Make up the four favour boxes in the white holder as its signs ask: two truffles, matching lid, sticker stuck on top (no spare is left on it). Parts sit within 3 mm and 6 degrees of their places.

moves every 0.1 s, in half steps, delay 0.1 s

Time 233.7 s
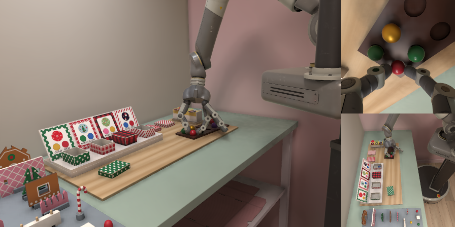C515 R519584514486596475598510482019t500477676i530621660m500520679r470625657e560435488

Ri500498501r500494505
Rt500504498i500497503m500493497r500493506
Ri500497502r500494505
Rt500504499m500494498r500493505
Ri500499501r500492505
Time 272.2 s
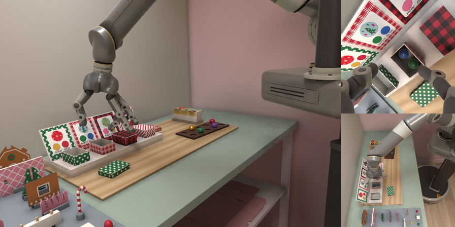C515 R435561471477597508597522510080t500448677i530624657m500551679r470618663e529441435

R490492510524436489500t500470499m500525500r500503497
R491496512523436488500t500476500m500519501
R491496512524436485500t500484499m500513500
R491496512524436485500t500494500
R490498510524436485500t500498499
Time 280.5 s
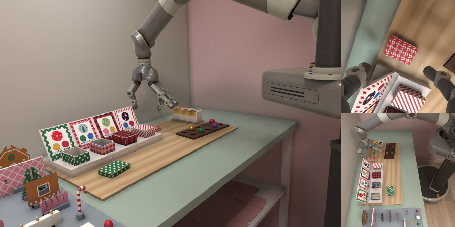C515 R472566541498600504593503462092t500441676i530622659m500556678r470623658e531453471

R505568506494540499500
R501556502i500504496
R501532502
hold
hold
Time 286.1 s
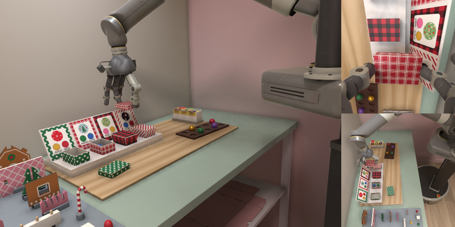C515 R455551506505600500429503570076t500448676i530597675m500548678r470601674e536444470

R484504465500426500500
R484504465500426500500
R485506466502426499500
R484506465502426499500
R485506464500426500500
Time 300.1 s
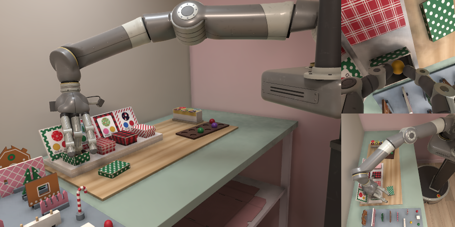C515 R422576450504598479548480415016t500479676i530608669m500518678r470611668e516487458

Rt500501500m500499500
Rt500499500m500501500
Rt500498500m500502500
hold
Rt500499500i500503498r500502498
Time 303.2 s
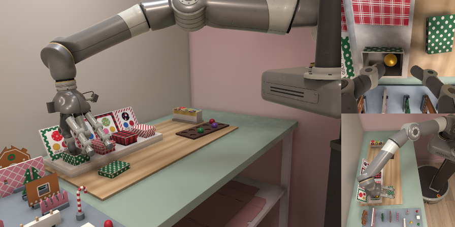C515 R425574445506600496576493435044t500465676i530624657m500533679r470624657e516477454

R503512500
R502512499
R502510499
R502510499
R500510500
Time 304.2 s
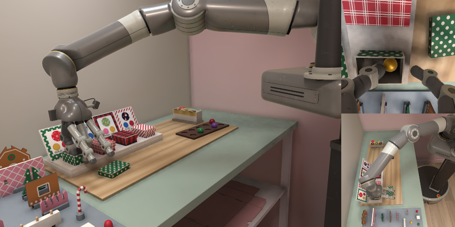C515 R426579445506600496576493435044t500465676i530624657m500533679r470624657e516480454

R505498496
R505498496
hold
hold
hold
R500494500
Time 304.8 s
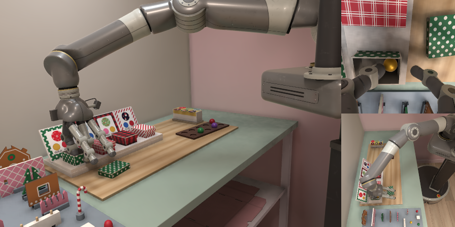C515 R427579445505600496576493435044t500465676i530624657m500533679r470624657e516478454

R499482498
R495454494
R493432490
R494450492
R499484498
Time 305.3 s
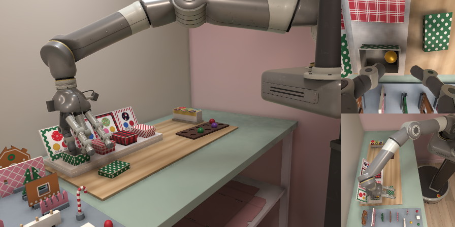C515 R426570443505600496576493435044t500465676i530624657m500533679r470624657e517474453

hold
hold
R516494515500504500500t500505500m500495500e514480525
R535488534501510502500m500494500e527454550
R557488552501518502500t500505500m500494500
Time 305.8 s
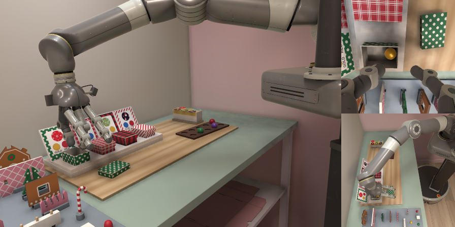C515 R427568444505600496575493434043t500465676i530624657m500532679r470624657e518471455

R572494563501524502500t500505500m500494500
R578498571501526502500t500505500
R580502573501526502500t500502500m500496499
R580502573503524500500t500504499i500495504m500493498r500495505
R578504571503526500500t500502500i500500499m500499500r500501500
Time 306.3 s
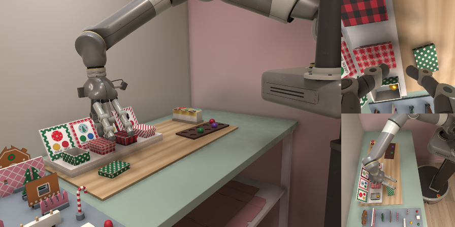C515 R445566462502600497559496419028t500473676i530624657m500524678r470624657e532453472

R578504571503526500500i500501499r500501499
R580504573502526499500
R578502574502526499500
R577502572503526500500m500501500r500503497
R578504571503526500500r500504496
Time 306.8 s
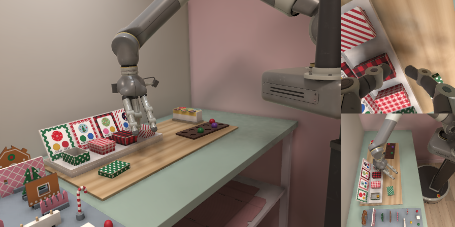C515 R467568482500600499537499407024t500474676i530625657m500522678r470622660e547441482

R578504571503526500500
R577504572503524500500
R578504571503524500500r500503497
R578504571504526499500
R577502572503526498500
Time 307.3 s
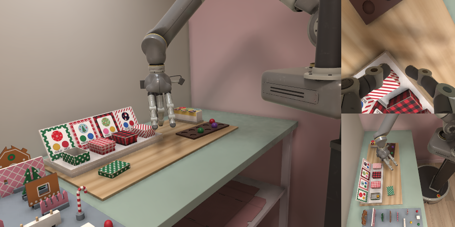C515 R489569502499600502513502401025t500474676i530625657m500523678r470622660e561433488

R577502572502526499500
R578504574503526500500
R578504571504526499500r500503497
R577504569504526499500
R577504569503526498500
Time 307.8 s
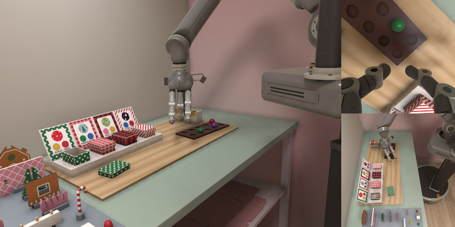C515 R511570522500600505488505401025t500474676i530625657m500523678r470621660e573429492

R578504574503526498500r500503497
R577504572503526498500
R577504572503526498500
R576506571504526499500r500503497
R572512566504524499500
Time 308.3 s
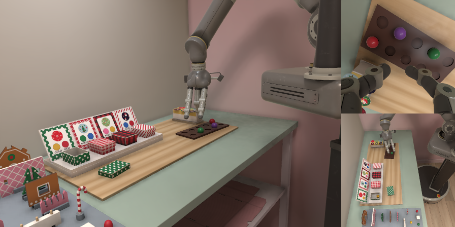C515 R532571542503600507463508407025t500474676i530625657m500523678r470619662e583429496

R549528546503518498500r500503497
R524540522502512499500r500503497
R508528507
R501508502
hold
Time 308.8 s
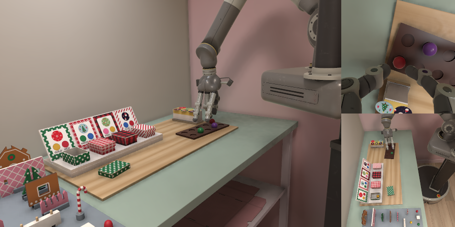C515 R544578553505600508450510414025t500474676i530625657m500523678r470616664e585434501

Rr500506495
hold
hold
R499506498500502500500r500505496
R496512498r500505496
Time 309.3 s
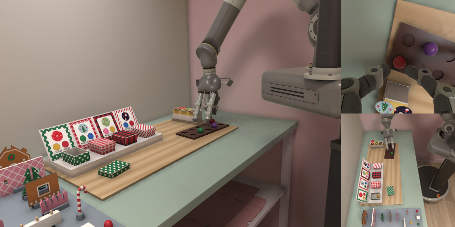C515 R544578553505599509450510414025t500474676i530625657m500523678r470618663e585434501

R497520500r500505496
R500524500r500504496
R502522499
R500516500
R500510500
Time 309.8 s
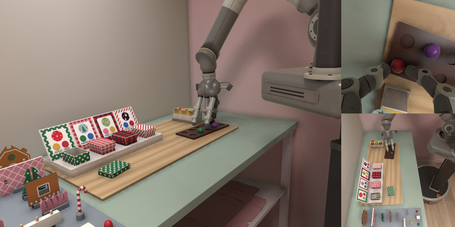C515 R543583552505599508449510414025t500474676i530625657m500523678r470623658e583437503

hold
hold
hold
Rt500505500m500494500
hold
Rt500505500
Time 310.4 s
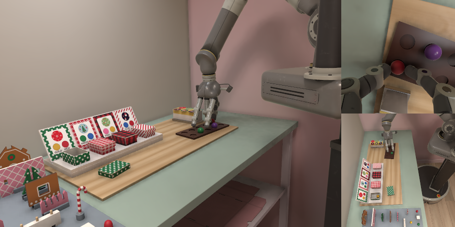C515 R543584552505599509449510414021t500476676i530625657m500521678r470624657e583437504

Rt500501500m500498499
Rt500503498i500495504m500494497r500496504
Ri500493506r500493506
Rt500505499i500493506m500493498r500493506
Ri500493506r500494505
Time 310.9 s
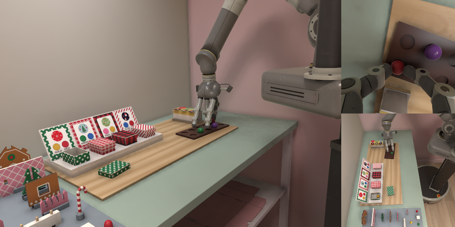C515 R543584552505599509449510414018t500478676i530620661m500519678r470620661e583437504

Rt500504499i500492506r500493505
Ri500493505
hold
R496488495502498499500i500496502r500496502
R490468490502496499500i500497502r500496502
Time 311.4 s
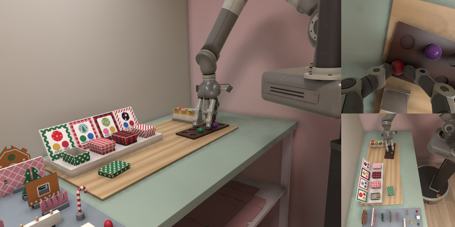C515 R543584552505599509449510414017t500478676i530611667m500519678r470612667e583437504

R473452478500490500500
R450448460500482500500
R432458446502478499500
R423470438503476498500
R421480435502474499500
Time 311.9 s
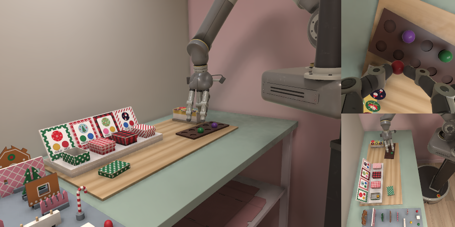C515 R531572542504599511463512408017t500478676i530608669m500519678r470608669e580430496

R421484435502474499500
R421488435502476499500
R418490434501476502500
R418490434501476502500
R421490435502476499500
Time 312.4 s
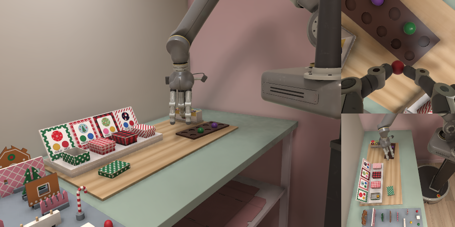C515 R508568524502599514486514402017t500478676i530608669m500519678r470608669e570428488

R421492435502474499500
R420490433501474502500
R421490435501476502500
R421490435503476500500
R420490433503474500500
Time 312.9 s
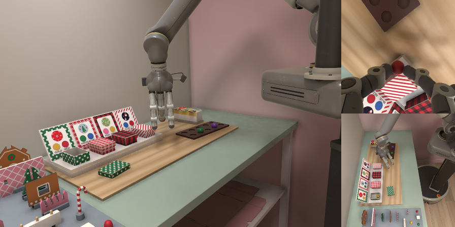C515 R486566506499599516510516402017t500478676i530608669m500519678r470608669e559430481

R421490435502474503500
R421490435502476503500
R421490435503476500500
R418490434503476500500
R421490435501476502500
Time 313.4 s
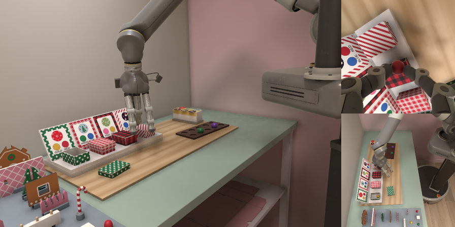C515 R463563487494598517533518407017t500478676i530608669m500519678r470608669e547435474

R422490436501474502500
R421490435501474502500
R420490433502476503500
R421490435502476503500
R421492435502474503500
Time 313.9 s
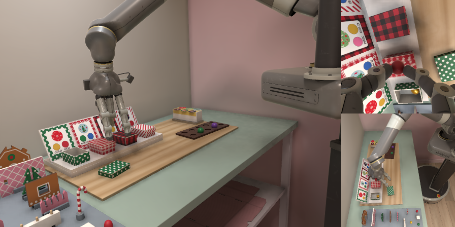C515 R441561469489598517554520418017t500478676i530608669m500519678r470608669e535443466

R419496436502474503500
R427514440502476503500
R439542448501476502500
R456558465500480503500
R477558482501488504500
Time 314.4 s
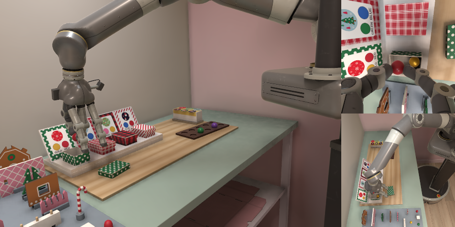C515 R421566453485598515571521433017t500478676i530608669m500519678r470608669e523458456

R494542495501494504500
R500518500
hold
R501498502500500500500
hold
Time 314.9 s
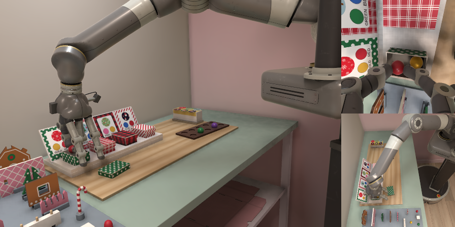C515 R419573451483597515574523436017t500478676i530608669m500519678r470608669e520464455

hold
R504506499
R509512498499500498500
R507512500
R503508500
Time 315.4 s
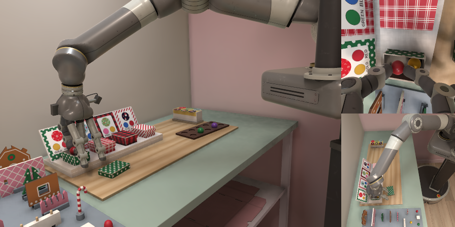C515 R420575451484598515574522436017t500478676i530608669m500519678r470608669e520465455

R500504500
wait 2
Rt500503499m500495498
Rt500501500m500498500
Rt500499500m500501500
Rt500498500m500502500
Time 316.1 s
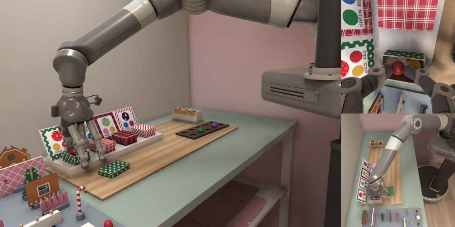C515 R420575451484598514574522436017t500478676i530608669m500519678r470608669e520465455

hold
hold
R500498500t500499500
R500486500
R499472498m500501500
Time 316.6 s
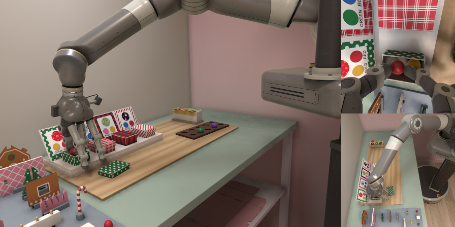C515 R420575451484598514574522436020t500477676i530608669m500520678r470608669e520465455

R495460494t500501500i500507495m500501500r500507495
R492456489i500512492r500511493
R493472490i500513490r500511492
R498490497i500510492r500509493
Rr500507495
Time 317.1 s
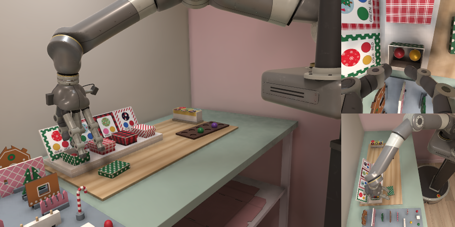C515 R419566449484598514574522436021t500477676i530618662m500521678r470617663e521462454

hold
R502496499t500496500i500502498m500504500r500503498
R502480499t500487500m500512500
R500460500t500479500m500520500
R500444503500510503500t500474500m500525500
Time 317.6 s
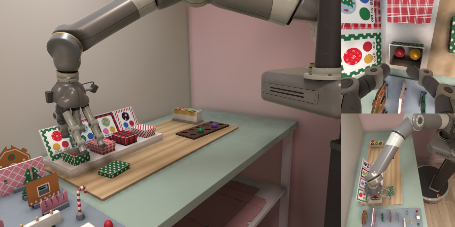C515 R419563449483598514574522436034t500471676i530624657m500528678r470625657e521460453

R496442505498526504500t500472500m500527500
R495458506495548506500t500471500m500528500
R495478506494564509500t500473499m500528499
R494490509494572512500t500471499m500528499
R493492510495572514500t500474500m500526499
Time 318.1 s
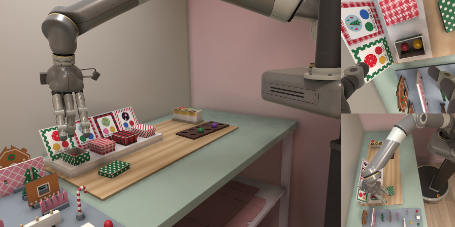C515 R418553451484597518541523412113t500432676i530625657m500569679r470625657e523455451

R492496513495572514500e493508488
R491502514494572515500
R492506513495572516500t500496500
R493506510496572518500t500496499
R493506510494570519500
